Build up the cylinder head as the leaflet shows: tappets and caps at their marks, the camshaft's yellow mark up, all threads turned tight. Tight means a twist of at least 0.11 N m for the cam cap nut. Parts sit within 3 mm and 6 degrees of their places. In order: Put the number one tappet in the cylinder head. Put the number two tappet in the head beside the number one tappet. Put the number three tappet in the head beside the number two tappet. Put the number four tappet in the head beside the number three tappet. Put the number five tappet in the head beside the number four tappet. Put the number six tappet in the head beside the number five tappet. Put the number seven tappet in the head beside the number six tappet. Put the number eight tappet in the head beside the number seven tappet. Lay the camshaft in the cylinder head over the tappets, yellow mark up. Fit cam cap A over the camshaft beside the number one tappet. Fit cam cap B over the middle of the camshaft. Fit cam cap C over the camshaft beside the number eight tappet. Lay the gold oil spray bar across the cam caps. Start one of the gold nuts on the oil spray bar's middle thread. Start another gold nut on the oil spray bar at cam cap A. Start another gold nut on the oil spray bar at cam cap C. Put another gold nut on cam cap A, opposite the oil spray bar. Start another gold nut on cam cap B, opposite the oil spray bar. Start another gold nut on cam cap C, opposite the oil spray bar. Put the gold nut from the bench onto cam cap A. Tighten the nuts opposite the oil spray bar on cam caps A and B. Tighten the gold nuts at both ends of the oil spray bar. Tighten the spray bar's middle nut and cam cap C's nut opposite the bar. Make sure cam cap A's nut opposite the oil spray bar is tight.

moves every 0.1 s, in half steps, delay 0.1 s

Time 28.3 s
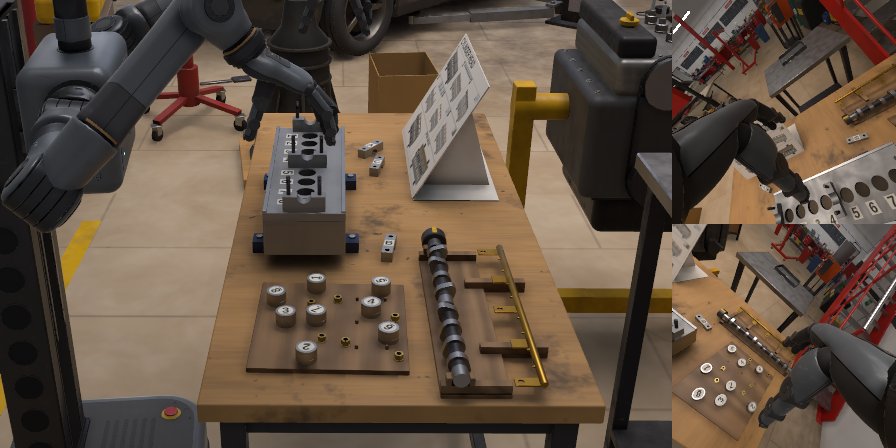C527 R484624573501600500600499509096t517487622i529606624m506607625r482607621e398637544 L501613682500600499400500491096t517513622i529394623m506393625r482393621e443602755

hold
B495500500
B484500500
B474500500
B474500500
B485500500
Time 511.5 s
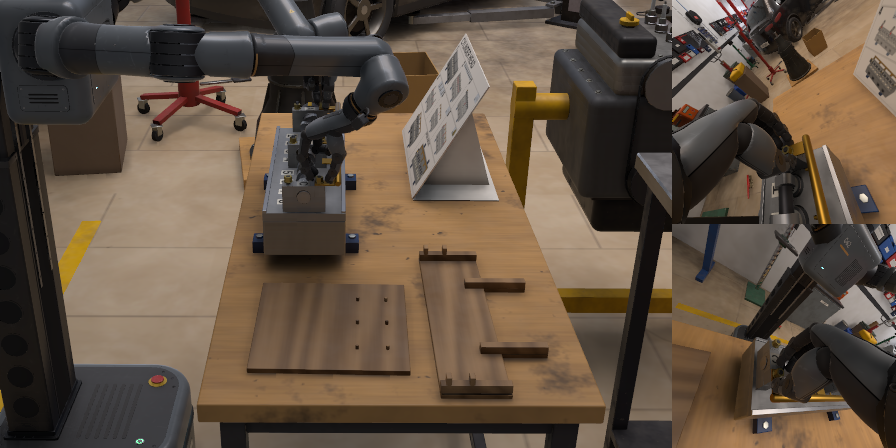C527 R495669637495600504410493542020t517529623i525565625m506565624r487540567e437608620 L496670741499600506526506404020t517471623i525435624m506435625r487460567e442591772

hold
hold
hold
R500500502
hold
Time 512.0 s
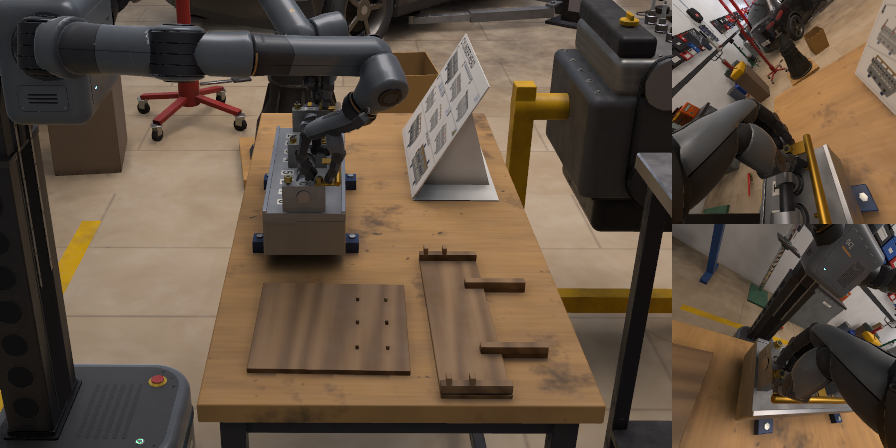C527 R495669637495600503410494543020t517529623i525565625m506565624r487540567e437608620 L496670741499600506525506403020t517471623i525435624m506435625r487460567e442591771

hold
hold
R500502500500504500500t500501500i500497500m500499500 L500502502500502500500t500498500i500501500m500502500e499492494
R500504498500506500500t500504500i499495500m500496500 L500504502500506500500t500495500i500504500m500505500e496486493
R498504498500506500500i499494499 L500504500500508500500e496486493
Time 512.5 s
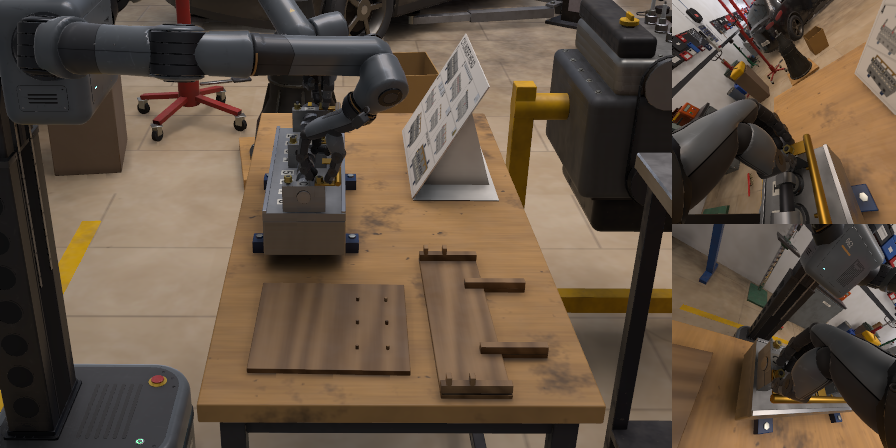C527 R495669637495600503411494544018t517529623i525564625m506565624r487540567e437608619 L496670741499600506524506403018t517471623i525436624m506436625r487460567e441590771

R498500500500506500500t500504500i499495499m500496500 L500500498500508500500t500496500i500504500m500505500e496486493
R498502500500508500500t500504500i500497500m500496500 L500500500500508500500t500496500i500504500m500505500
R500502500500512500500t500504500m500496500 L498500500500510500500t500496500i500504500m500505500
R500500500500522500500t500504499i500499500m500499500 L498500500500520500500t499500500i500499500m500505500
R500502500500536500500t502516494i499493497m500495497r500500498 L500500500500536500500t500495499i500503499m500502499
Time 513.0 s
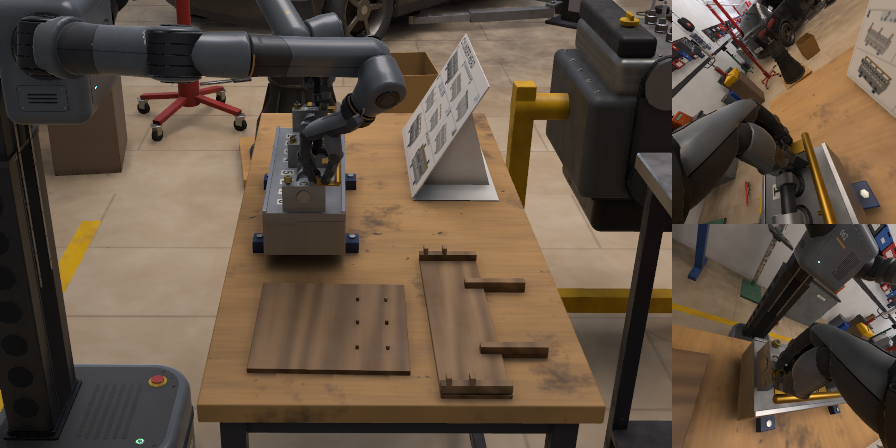C527 R495669637495600504414494551009t517534624i525558625m506559624r487540567e436608618 L496670741499600506517506402007t517466624i525440625m506443625r487460567e441587770

R498502498500566500500t503525489i499488494m500490494r500500497e467484450 L498500500500566500500t502483494i499508497m500507496r500500498
R496500499502594500500t503521491i499489495m500492495 L498500500500594498500t503473489i499514495m500512493r500500497
R496498501502606500500t503522491i499488495m500490495r500500497 L498498500500606498500t503474488r500500497
R496498501502600502500t504524490i499487496m500488495r500500497e419470425 L498498500500600500500t503472487i499513495m500515492r500500497
R496498503502564502500i499487495 L498498500500562500500t503471486i499514494m500516491r500500497
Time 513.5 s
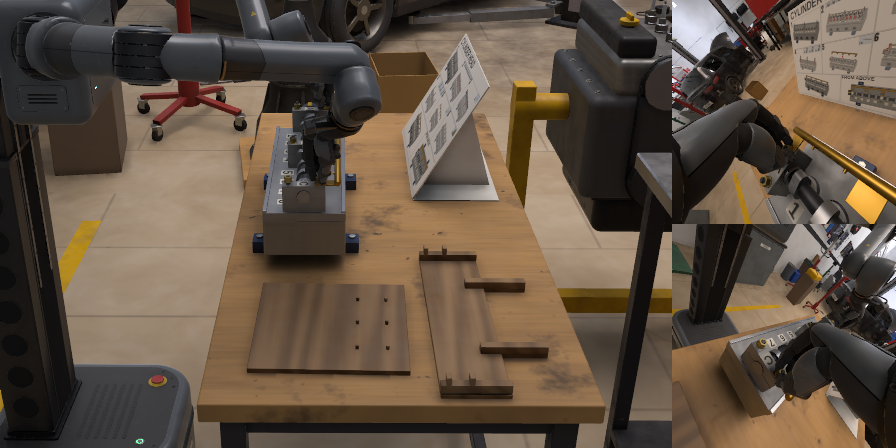C527 R495670637499600506474494596003t515537622i524557623m506557623r487540563e420602599 L495670741504600505443507418003t517463623i524442624m506443625r487460564e433581787

Rm500490496r500500497 Lr500500497
Rt505521491i499489495m500492496 Lr500500497
Rt505519493i499491497m500493497r500501497 Lt502475489i499513495m500515492r500500497
Rt503513496i499494498m500495498r500500498 L500498500498500498500t502481493i499510497m500512494
Rt501505498i500498499m500498499r500500501 Lt500493498i500503499m500504498r500500501
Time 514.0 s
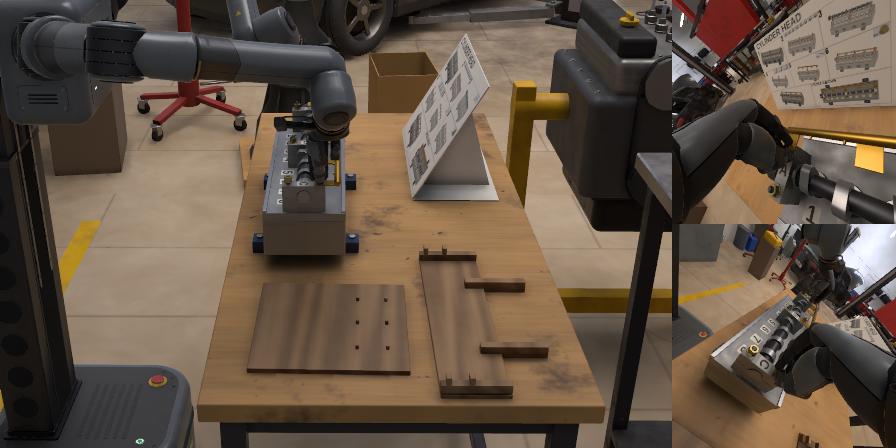C527 R495670637500600508492492599003t516537623i524557624m506556623r487541558e417601597 L495670741505600505429507430003t517463623i524442624m506443625r487460559e431580789

R498496502t499500500i500500499m500501500 L500496500t500501500i500500499m500499500r500500502
Rt500499500i500501500 Li500499500m500498500
R500494500t500499500i500502500m500502500 L500494500t500501500i500499500m500498500
R500494500500502498500t500499499i500502500m500503500 L500494502500498500500t500502500i500498500m500497500
R500496500498504498500t500496499i500505500m500505500r500500501 L500496502500496500500t500505500i501494500m500493500r500500501
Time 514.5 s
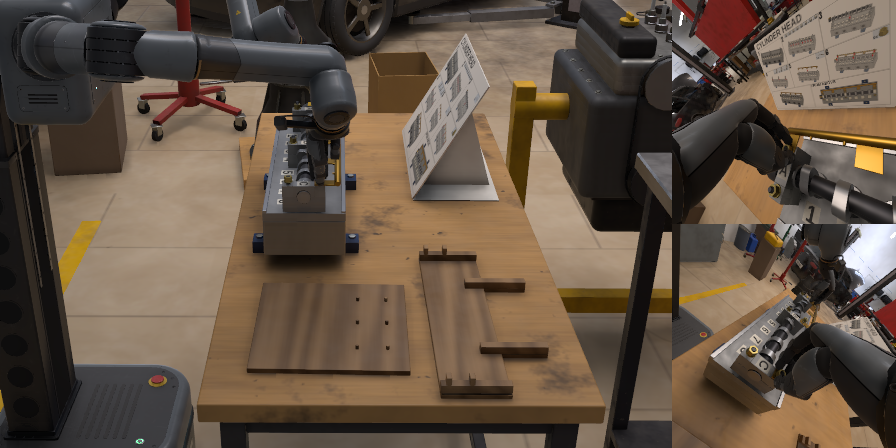C527 R495669637500600508492493599008t515533623i525559624m506558623r487541560e417600597 L495669741506600504429507430008t517465623i525440625m506441625r487460560e431580790

R500498500498506500500t501495500i500505500m500505500r500499504 L500498500500494500500t500507500r500500503
R500500500500510500500i500505501m500504501r500499505 L500500500500490500500t500505500i500497500m500496499r500500505
R498500500502518500500t501498501r500500505 L500502500500482502500
R498500500500528500500 L500500500500478500500r500500503
R498500498500556500500m500501500e454476475 L498498498500484500500
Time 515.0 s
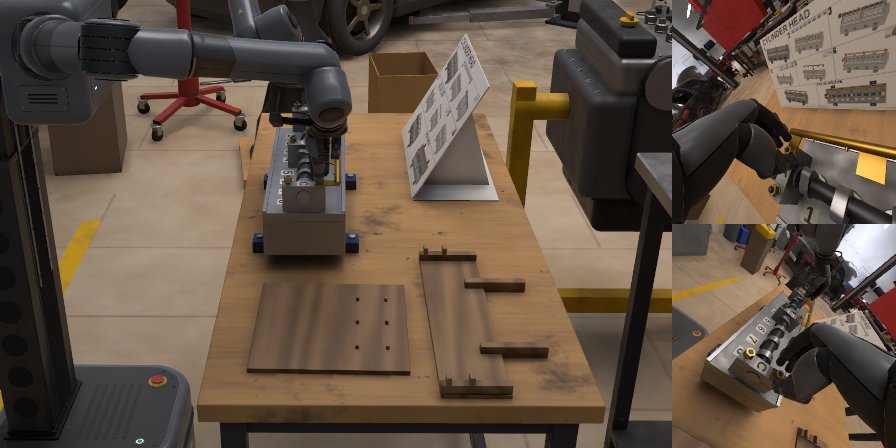C527 R495669637502600507504493600019t516529623i525565625m506564624r487540565e413599594 L495669741505600505437507422020t517472623i525435624m506435624r487460565e433581787

R498500498500582500500r500500501 L500498500500492500500
R496498501500584500500 L498500502500496500500
R496498503500572500500 L498500500500496500500
R499498504500558498500 L500500500500496500500
R500500502502548498500e473478497 L502500500500496500500
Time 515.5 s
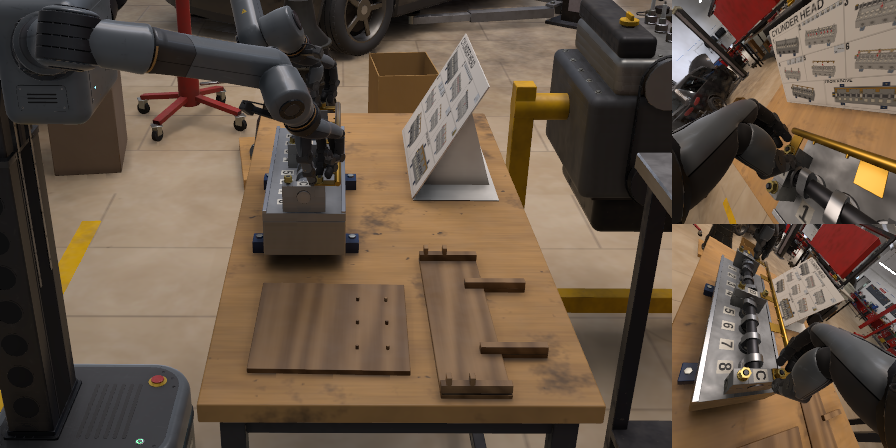C527 R494669637505600504565493576020t516529623i525565625m506565624r487540567e399592588 L495669741505600505443507418020t517472623i525435624m506435624r487460566e434581786

R500500502502540500500
R498498502500536500500 L500500500500498500500
R498500502500536500500 L500500500500496500500
R500500502500538500500 L500500500500496500500
R500500500500542500500 L500498500500496500500
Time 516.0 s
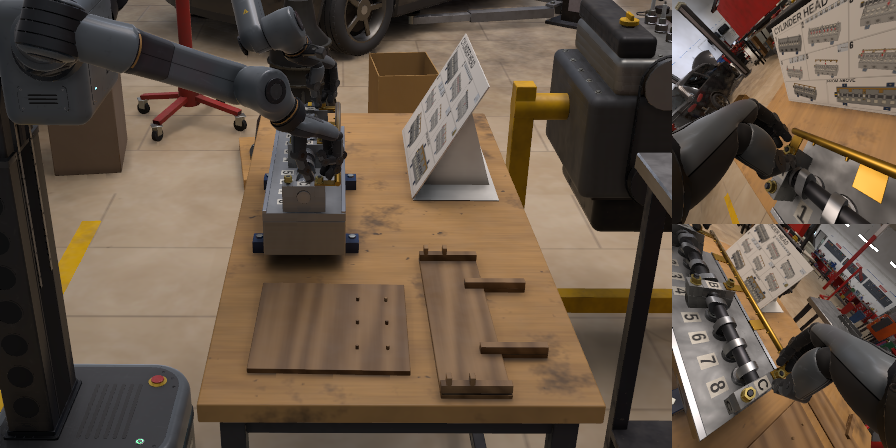C527 R494669638507600503588493547020t516529623i525565625m506565624r487540567e395590588 L495669741504600505446507416020t517472623i525435624m506435624r487460566e434581785

R500500500500546498500 L500500500
R500500502500554498500 L500500500500496500500
R502500502502560498500
R503500504502558498500 L500502500500496500500
R501502504500550500500 L500504500
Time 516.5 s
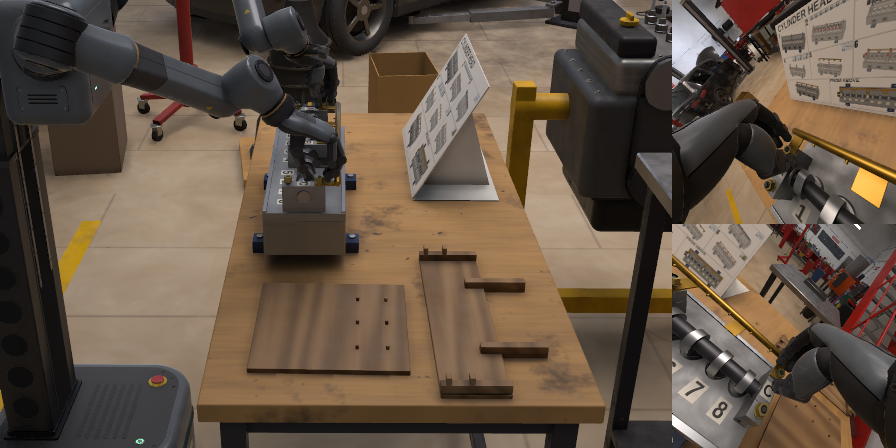C527 R495669638508600500600492501020t516529623i525565625m506565624r487540567e397593588 L495669741504600505449507415020t517472623i525435624m506435624r487460566e434582784

R500502502500532500500
R500500500
L498500500
hold
hold
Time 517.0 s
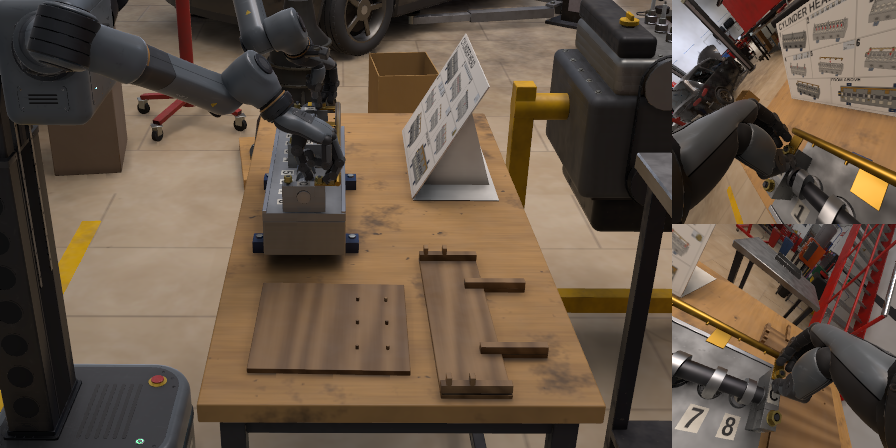C527 R495669638509600499598491482020t516529623i525565625m506565624r487540567e400593589 L495670741504600505449507414020t517472623i525435624m506435624r487460566e434582784

hold
R502502502500502500500t500505500i499494500m500496500 L500502500500502500500t500495500i500504500m500504500
R502504500500506500500 L500504500500506500500
R500504500500508500500i499494500m500496500 L500502500500506500500i500504500m500504500
R498500500500506500500t500504500i499494499m500496500 L500500500500506500500t500496500i500505500m500504500
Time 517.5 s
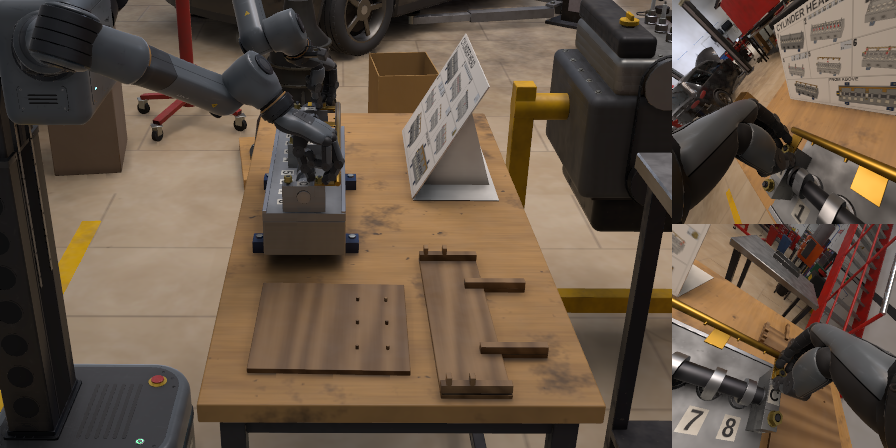C527 R495670638508600498597491478011t516533623i525559625m506561624r487540567e401593589 L495670741504600505447507416012t517467623i525439624m506439624r487460566e434582785

R498500500500508500500t500504500i499494499m500496500 L500500500500508500500t500496500m500504500
R500500500500512500500t500504500i500499500m500495500e509492506 L498500500500512500500t500496500i500505500m500504500
R500500502500520500500t501505499i500497499m500498499 L498500500500522500500t500501500i500499500m500505500
R500500502500534500500t502516494i499491497m500494497r500500498 L498500500500534500500t501490497i500506498m500504498r500500499
R500500502500560502500t503523491i499488495m500491495r500500497 L498500500500550500500t502479491i499512495m500509495r500500497e476492540
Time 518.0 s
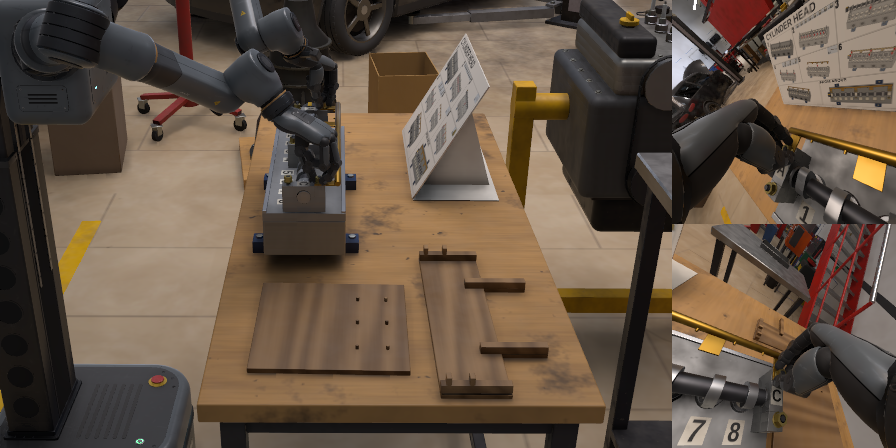C527 R495670638508600497592492462005t516536623i524557625m506558624r487540566e405592591 L495670741505600505433507426006t517465624i525441625m506443625r487460566e432581789

R502500502500584502500t503521491 L498500500500564498500t502476490i499513495m500509494
R502500502498594500500t504523491i499487495m500488495r500500497e580492561 L498498502500570498500t502479491m500510494r500500497
R502500502498594500500t505525489i499486494m500486493r500500497 L498498502500572500500t503477490i499513495m500512494r500500497
R502498500500594500500t506528487i499485494m500485492r500500497 L498498502500572500500t503474488i499515494m500514493
R502500500500590500500t507530486i499484493m500484491r500500497e558508562 L500498502498566500500t503472487i499516493m500514492r500500497e458526562
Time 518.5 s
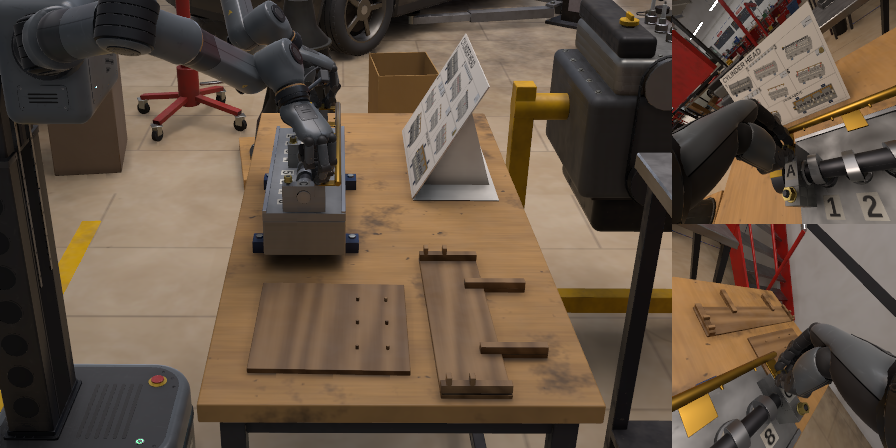C527 R496670638504600494532493406003t515537623i524555624m506558625r487540561e424592606 L495670741508600501402508482003t517462623i524443624m506442624r487460561e422582805

R500500500500556500500r500500497 L500498502498542500500
Li499515494r500499497
R498498498502502500500r500501498
R498498500
Lt503475489i499513495m500513493r500499499
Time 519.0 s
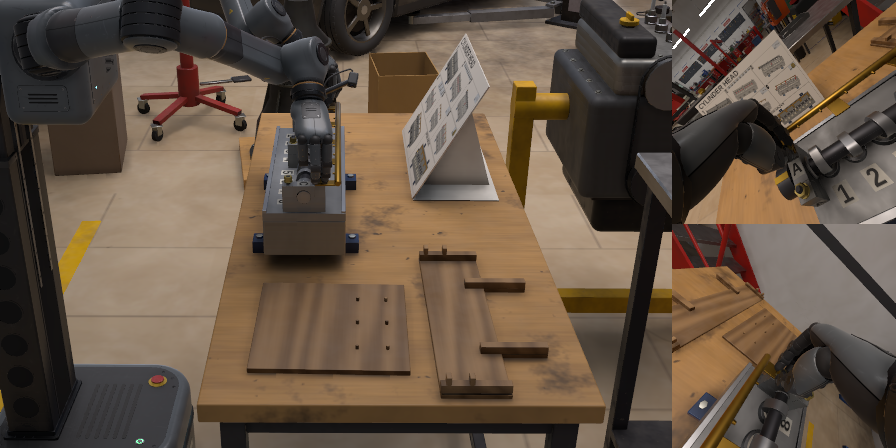C527 R496670638502600493507493401003t515537623i524555624m506559625r487541558e429592612 L495670742508600499400508501003t517463623i524443624m506442624r487459558e419585810

Rt505522491i499488496m500487494r500501499 Lt502480492i499510496m500510495
Rt502508498i500496499m500495498r500500499 L500496500500500500500t501493498i500504499m500504499
R498496500t500499500i500501500m500501500r500499501 L500494500t500501500i500499500m500499500r500501501
R498496498t500499500m500501500r500499501 L500494500t500501500i500499500m500498500
R498494498t500498500i500501500m500502500 L500494500t500501500i500498500m500497500
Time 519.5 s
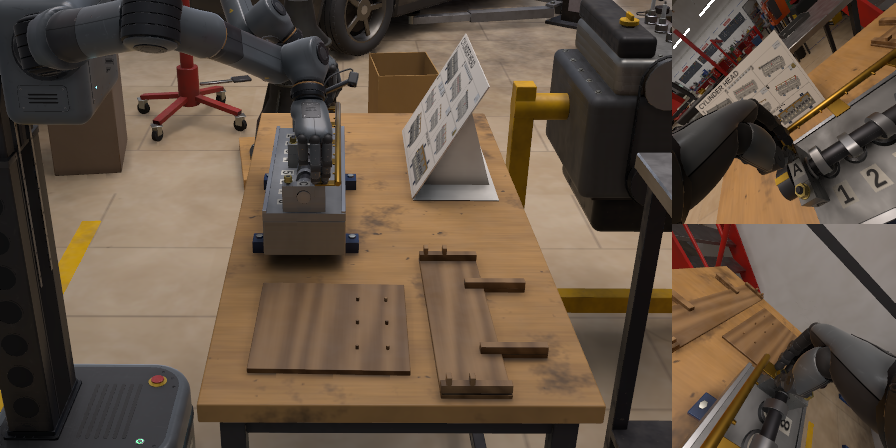C527 R496670638502600493507493400007t515535623i524557625m506560625r487541558e428592611 L495670741508600499400508501007t517465623i525442625m506441625r487459558e419584810

R498494500500496500500t500498500i500502500m500503500 L498494500500498500500t500501500i500498500m500497500
R498494500500494500500t500495500i501507500m500506500r500500501 L498496500500496500500t500505500i501495500m500495500r500500501
R498496500500492500500t501494500i501508499r500500505 L498498500500494500500t500506500i500495500r500501504
R500500500500490500500m500502500r500499506 L500500500500490500500t500504500m500497500r500501506
R500500500500482500500t502498500i500502500r500499506 L500502500500482500500i500498500r500500506
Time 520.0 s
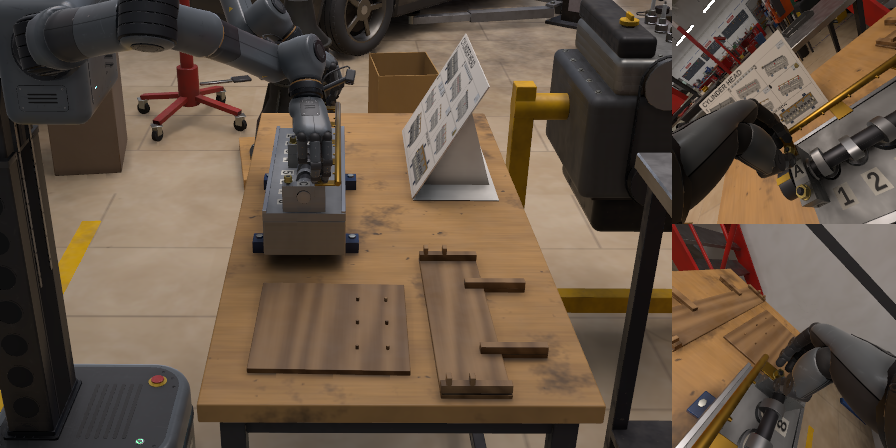C527 R495669639502600493512493401020t515529623i525565624m506566625r487540562e427592610 L495669742508600500400508496019t517471623i525436625m506436625r487460562e419584809

R500500498500470500500r500500504 L500502498500470500500r500500504
R498500498500442500500 L500500498500442500500e536490456
R497500496500414500500 L502498498500414500500r500500501
R495500497502400500500r500500501e423496432 L501498496500402502500r500500501e558494415
R495504497502398500500 L501502494502398502500
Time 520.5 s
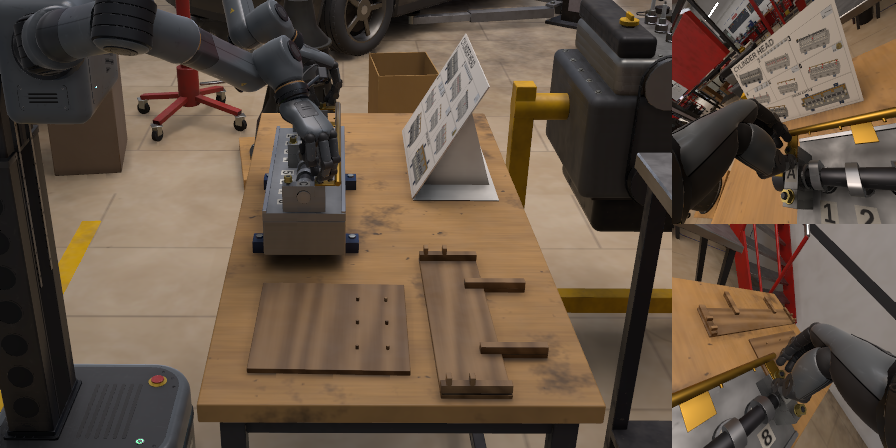C527 R495669638506600494567492426020t517529623i525565625m506565625r487540566e415591598 L495669742506600502421506439019t517471623i525435625m506435625r487460566e429583796

R498502498502398500500 L501502496502398500500
R498504498500404500500 L502504500500404500500e541518422
R498500500500440498500 L500502502500440502500
R498500500502478498500
hold
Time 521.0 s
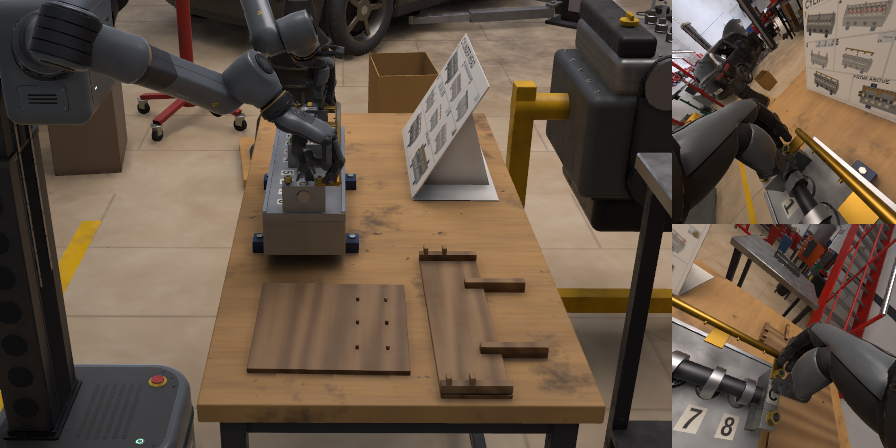C527 R495669638508600498598492482020t517529623i525565625m506565625r487540567e400593589 L495670741502600506473506404019t517471623i525435625m506435625r487460566e438586780

L500500502500500500500
hold
Rt500502500i500497500m500496500 Lt500498500i500503500m500503500
R502502498500504500500t500504500i499495500m500494500 L500502498500504500500t500495500i500505500m500505500
R500502500500506500500i499494500m500494500 L500504498500506500500m500505500
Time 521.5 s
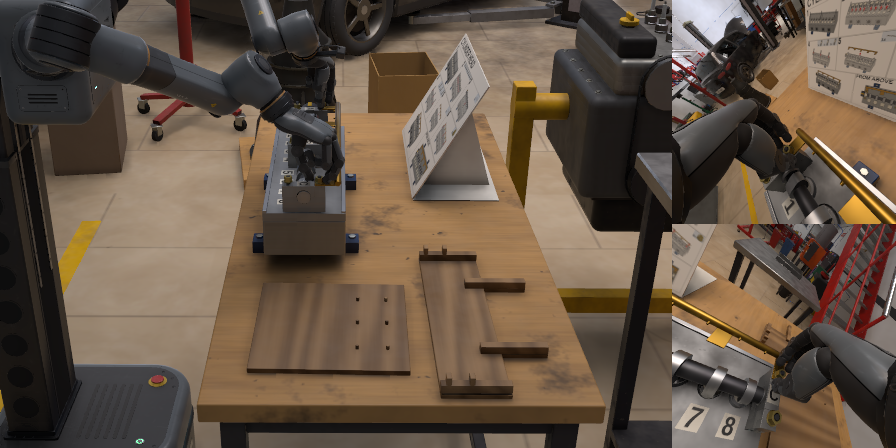C527 R495669638508600499598491481015t517530623i525563625m506562625r487540567e400593589 L495670741502600506473506404015t517469623i525438625m506438625r487460566e438586780

R500502502500506500500t500504500i499494499m500494499 L500502502500506500500t500496500i500505500m500505500
R500500502500508500500t500504500i499494499m500494499 L498500502500506500500t500496500i499505500m500505500
R500500500500508500500t500504500i500495500m500499499 L498500500500508500500t500496500i500500499m500505500
R498500500500510500500t500499500i500501500m500499499 L498500498500512500500t500501500i500499500m500503500
R498500500500520500500t501511496i500496498m500494497r500500499 L498500498500522500500t501489496i499508497m500505497r500500499
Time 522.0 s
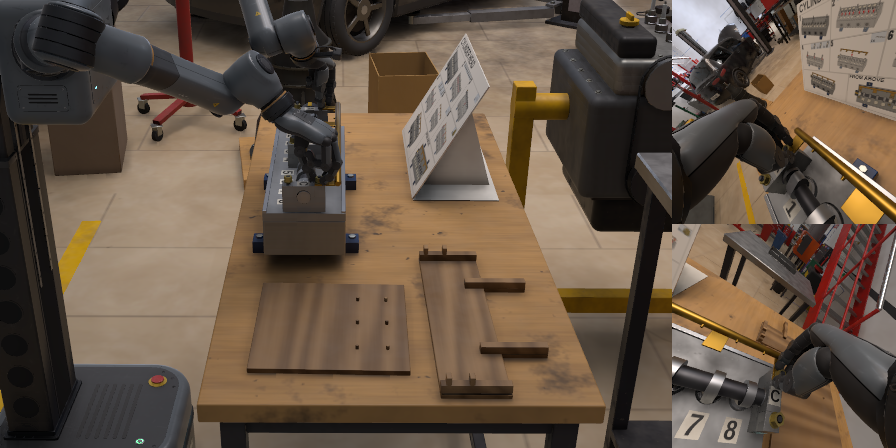C527 R495670638508600498596491474007t517534624i524557625m506558625r487540567e402593589 L495670741503600506465506406008t517465624i525440625m506443626r487460566e437586782

R500500500500536500500t502520492i499491496m500488495r500500497e528492517 L500500500500534500500t502480492i499514495m500510494r500500497
R500500502500558500500t502521492i499489496 L500500500500556500500t502479492m500511494
R502500502500574500500m500488495r500500497 L500498500500574498500t503477490i499514495m500512493r500500497
R502500502500568502500t503520492i499489496m500487494r500500497 L498498500500568498500t502479492i499513496m500511494r500500497e466488554
R500500500500554502500t505524490i499489495m500485492r500500497 L500498498500552500500t503476489i499514495m500512493r500500497
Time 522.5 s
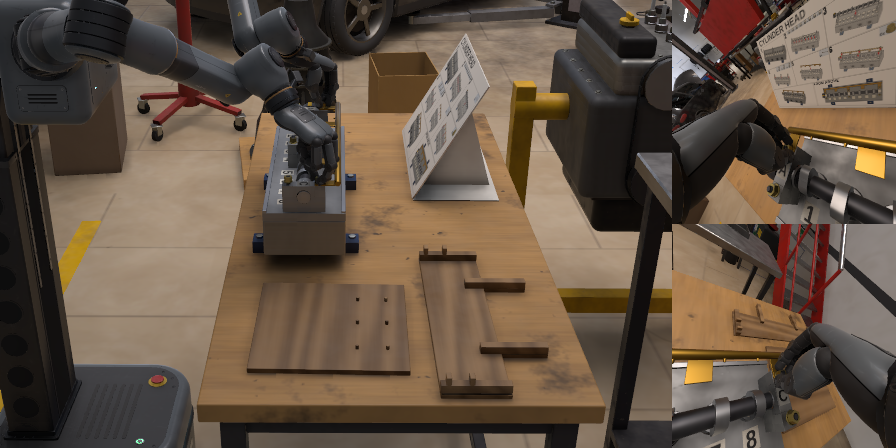C527 R495670638507600495570492429004t515536623i524555624m506558625r487540563e414592597 L495670741506600504423507436003t518463623i524442625m506444624r487460562e431583794

R500500498500544500500t506527488i499488495m500483491r500500497e535494532 L500498498500544500500t502473488i499516494m500513493r500500497
R500500498500542500500t507528487i499488494m500483490r500500497 L500498498498542500500t502476489i499514494m500512493r500500497
R500500500500542502500 L502498498498542500500t502474488i499516493m500514492
R500500498500540502500i499488495m500482490r500501498 L500498498500540500500t502473487i499517493r500499498
R498500498502526500500 L500498498500524498500
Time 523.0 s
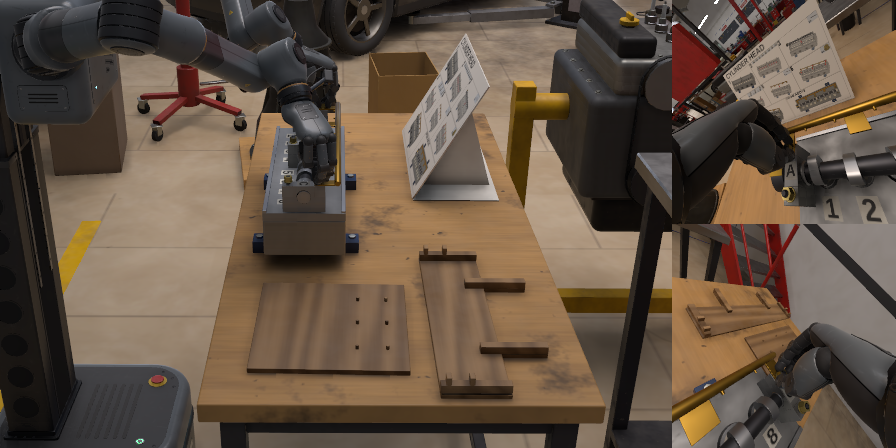C527 R496670638504600493537492407003t513537622i524554623m506558625r487540558e423592605 L495670742507600502404508471003t518463623i524442625m506444624r487460558e424584804

L501498496498508498500r500499499
Rt510527487i499489495r500501499 Lr500499499
L501498496
Rt507521492i499492497m500485493 Lt500479491i499513495m500510495
R498498498t502507498i500497499m500495498 L501496496t500493498i500505499m500503499
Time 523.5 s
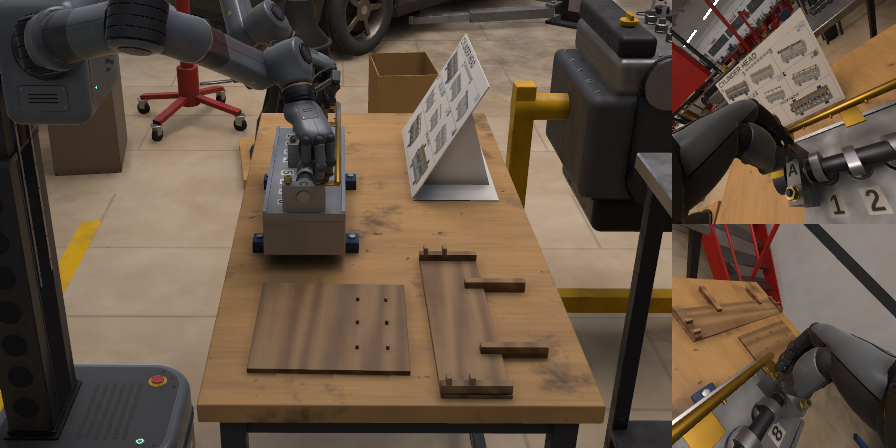C527 R496670638504600493533492406003t514537622i524554624m506558625r487542557e424592606 L495670742508600502403508475003t519463623i525442625m506445624r487458557e423584805

Rt499500500i500500499m500501500r500499501 L501494496t500501500i500499500m500499500r500501501
R498496498t499499500i500501500m500502500 Lt500501500i500499500m500498500
Rt500498500i500501500m500502500 L502494498t500501500i500499500m500498500
R498494498500496500500t500498500i500502500m500502500 L502492498500498500500t500502500i500498500m500497500
R497494496500494500500t501494500i501505500m500506500r500500501 L500494498500494500500t499505500i500495500m500493500r500500501
